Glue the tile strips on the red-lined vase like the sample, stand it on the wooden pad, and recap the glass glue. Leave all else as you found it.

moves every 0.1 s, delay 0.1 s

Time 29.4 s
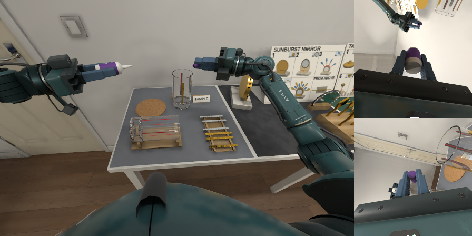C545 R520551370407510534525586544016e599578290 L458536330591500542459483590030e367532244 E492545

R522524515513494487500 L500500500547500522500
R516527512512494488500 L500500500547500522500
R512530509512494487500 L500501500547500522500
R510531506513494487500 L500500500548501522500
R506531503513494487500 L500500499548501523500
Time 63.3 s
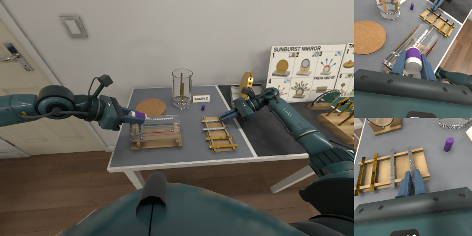C545 R553612354419558494492500600009e604581282 L466578324566563541553500415031e371533255 E492545

L482502499
L489498499
L495495500
hold
L500498500
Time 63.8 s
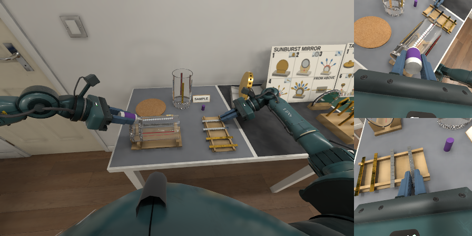C545 R553612354419558494492500600009e604581282 L460577324565564540553500415031e369534251 E492545

hold
L500499500
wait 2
R500492500 L497495499
R498483499 L493490497
R489473496 L487486488
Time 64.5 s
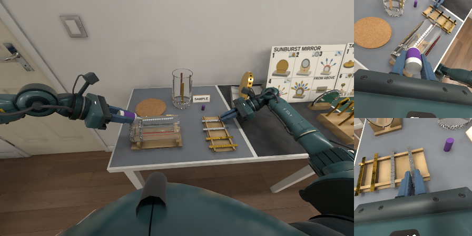C545 R553609354419558494492500600009e605580282 L459575324565564540553500415031e369533249 E492545

R479466492 L483484478
R472461489 L481484472
R468461487 L483487470
R465464486 L487490477
R462466485e493500507 L492494485
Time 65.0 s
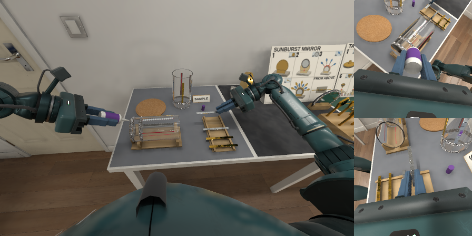C545 R540591349419558494493500600009e607578283 L450568311565564541553501415031e365535232 E492545

R459471485 L496497493
R457477483
R454484481
R452491481
R450496481
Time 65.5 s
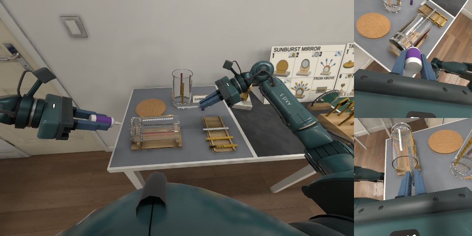C545 R517579340419558494493500600009e600580288 L449567309565564540553500415031e365535229 E492545

R451499482
R454503483
R457505486
R467507491
R478507497e484508504
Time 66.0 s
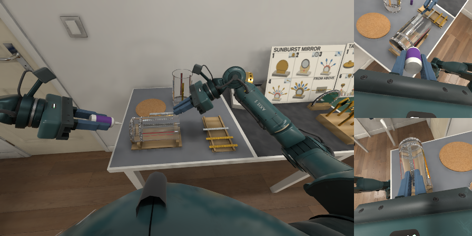C545 R492579331419558494492499600009e589583294 L449567309565565540553500415031e365535230 E492545

R490505500
hold
hold
R502506500
R502512500
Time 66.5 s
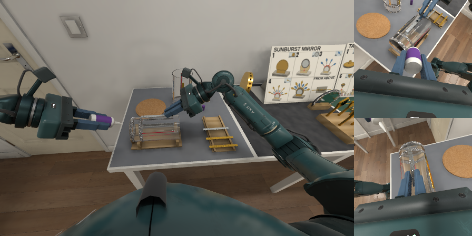C545 R489581331418558494492499600009e586585294 L449567309565564540553500415031e365535230 E492545

R501513500
R500509500
R500504500500501499500
hold
hold
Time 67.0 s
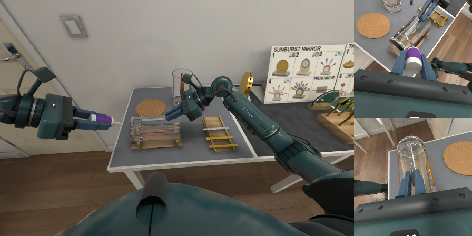C545 R489585331419558495493499600009e587586292 L449567309565564540553500415031e365535230 E492545

R500501499500500500511
hold
hold
hold
R501499500
R503494500
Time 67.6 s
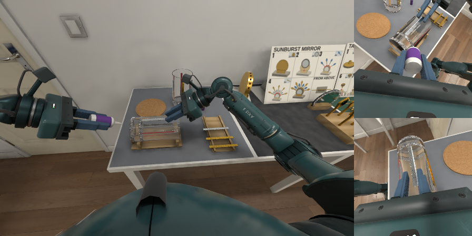C545 R489586330419558495493499600020e587586292 L449567309565564540553500415031e365535230 E492545

R508488499
R522491493498500500500
R535500488496500500500
R540512483495500500500
R537522481494500500500
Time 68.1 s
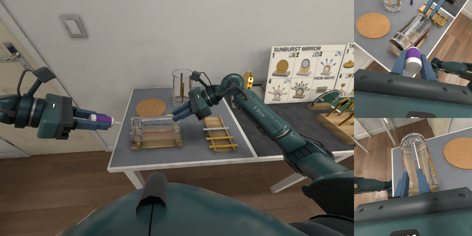C545 R500583327419558493494503600020e598585285 L449567309565564540553500415031e365535229 E492545

R522534484494499500500
R505541488495499500500
R487533492
R477519495499500499500
R476508497
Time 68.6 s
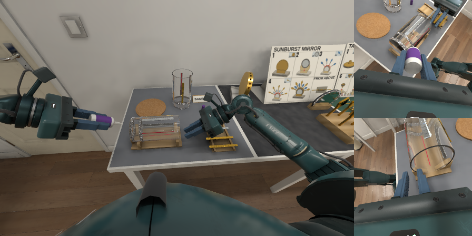C545 R504600320419557488493511599020e600589277 L449567309565565540553500415031e364535229 E492545

R481502499
R490500500
hold
hold
R500500500499500500496
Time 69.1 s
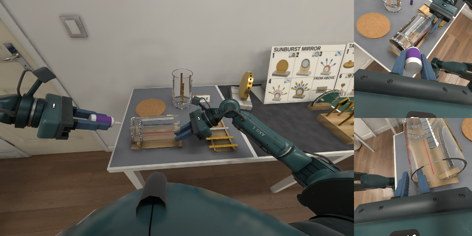C545 R498601319419558488493511599020e597591279 L449567309565564540553500415031e365535230 E492545

hold
R500500500500500501496
hold
R500500499500500500497
hold
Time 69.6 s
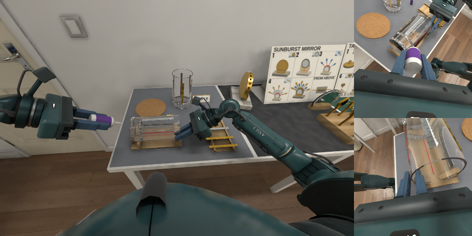C545 R498601319419557488493512599009e597591279 L449567309565564540553500415031e365535230 E492545

R500500500500500500497
hold
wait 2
R500500501
R500499501497501499500
R500497501493501499500
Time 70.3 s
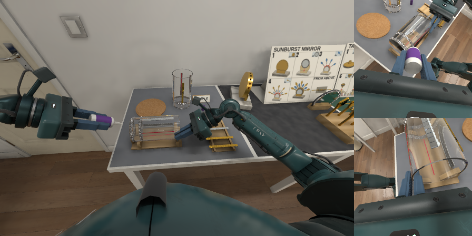C545 R498601319419557487493512599006e597591280 L449567309565564540553500415031e365535230 E492545

R500495500488501499500 L500500500
R500493501484500499500
R500492501482500499500e488500510
R499492502481501499500
R499492502481501499500
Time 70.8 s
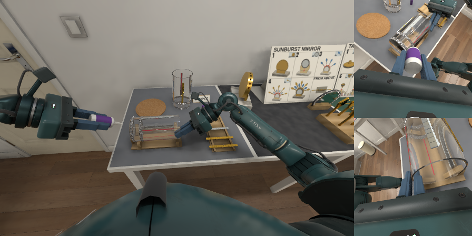C545 R498598319420554473493536593006e592590284 L449567309565564540553500415031e365535229 E492545

R499492502481501499500
R500492503481501499500
R500493503481501498500
R499493504481500498500
R499493504481500499500
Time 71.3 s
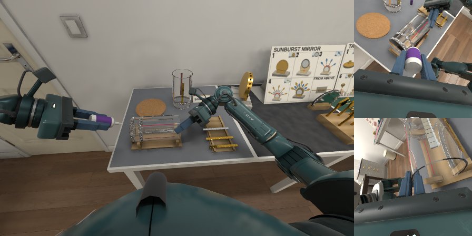C545 R498594321421543456495567574006e587589290 L449567309565565540553500415031e365535229 E492545

R499494504481500499500
R500494504481500498500
R499495504482501498500
R499497504483500499500
R499498503487500499500
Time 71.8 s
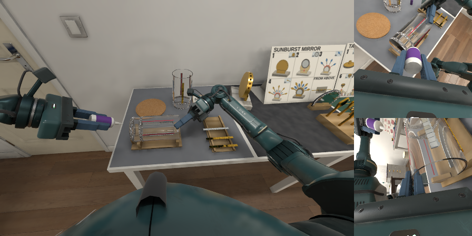C545 R497591323422528444497588548006e581588293 L449567309565565540553500415031e365535229 E492545

R500499502491500499514
hold
R500500500498500500500
hold
hold
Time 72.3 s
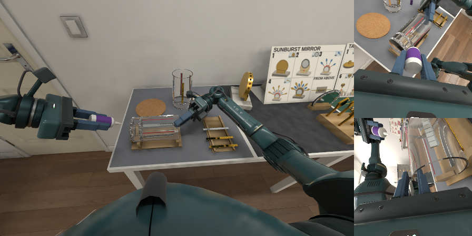C545 R497590324422521441498593537020e580588294 L449567309565564540553500415031e365535229 E492545

hold
R508500500
R518500501501500500506
R529500502505500500500
R534499502510500500500
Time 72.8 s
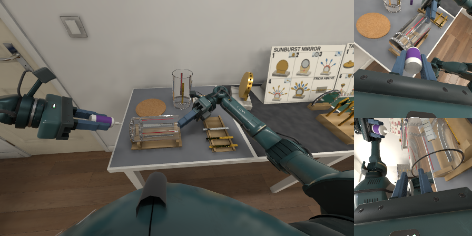C545 R504590325422523442498592540026e585587293 L449567309565564540553500415031e365535229 E492545

R530499501514500501500
R523499501517500501500
R518499501519500501500
R517498501519500501500 L501500500
R516499501519500501500 L506501503
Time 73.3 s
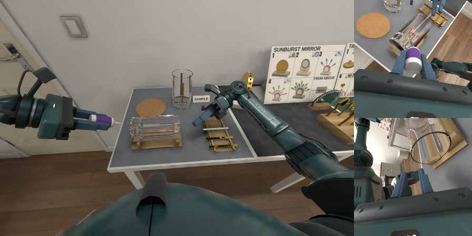C545 R517589326421538452496575566026e596584288 L449567309565564540553500415031e365535230 E492545

R516498502519500501500 L513502506
R516499502519500501500 L523503512
R517500502518499501500 L531504516e508490539
R519501502518499502500e515499485 L538506519e512487546
R520502502519500502500e516499482 L541506521e517487550
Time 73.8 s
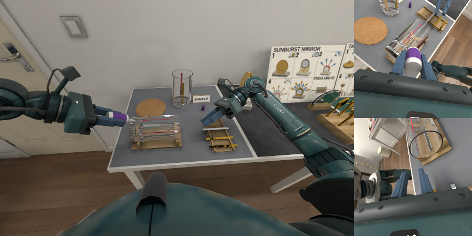C545 R526589327420551467494548588026e604582281 L462569315565565540552500415031e368531246 E492545

R523505502519500501500e518498480 L542506521e522489550
R525507502519500501500 L542506520
R531513502518500501500 L539508518
R536519503518500501500 L535509516
R539525503515500501500 L525510510
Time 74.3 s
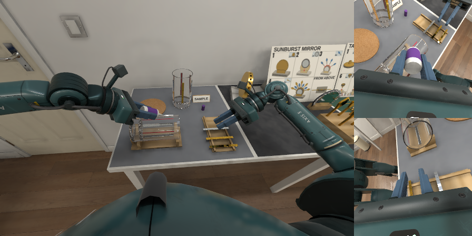C545 R541595328419557486494515599026e615580268 L483573325565565540552499415031e381528270 E492545

R537527502512500501500 L515510504
R529522501509500500500 L506506500
R520514501506500500500
R510507501
hold
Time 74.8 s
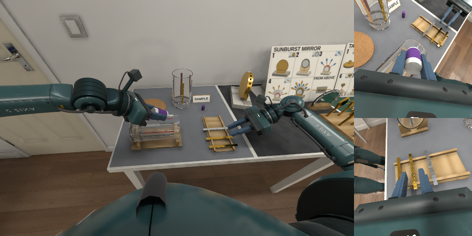C545 R555604328418557495494500600026e619579259 L487576326565564540553500415031e384529274 E492545

hold
hold
R500504499500499500496 L500503500
R500509498 L500506500
R500514498500499500496 L499507500
R499515498500499500496 L498506500
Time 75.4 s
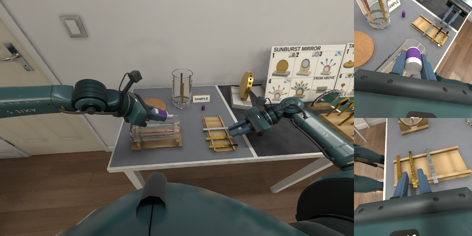C545 R555607328418558494493500600021e618580259 L487577326565564540553500415031e384530274 E492545

R499513499500500500496 L493504499
R500510500500500500496 L486502499e492499490
R501505500500500500496 L480502498e490497486
R500502500500500499496 L477502498e488498483
R500502500500500499497 L476502498e487500481
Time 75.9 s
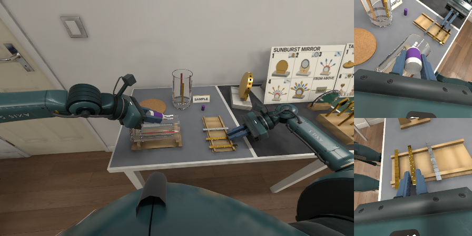C545 R555612327418557493492500600011e617582258 L481578326566563540553500415031e379531268 E492545

R500502501500500500497 L476502499
L476502499
L476502498
R500502501501501499500 L475502498
L476502498
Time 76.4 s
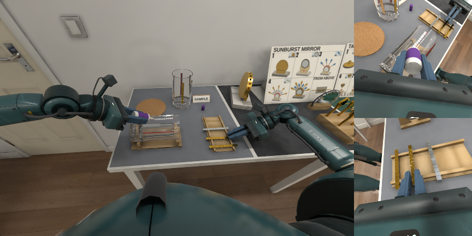C545 R555612328418557493492500600009e617582258 L469578325566563541553500415031e372533257 E492545

L479502499
L482501500
L489498500
L496495500
L500494501
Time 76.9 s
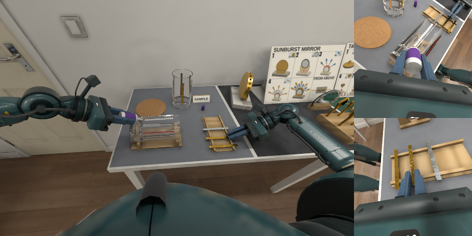C545 R555612328418557494492500600009e618582258 L460578324565564540553500415031e370534251 E492545

hold
hold
hold
R500494500 L497495499
R498485500 L493489497
R490473500 L487485488
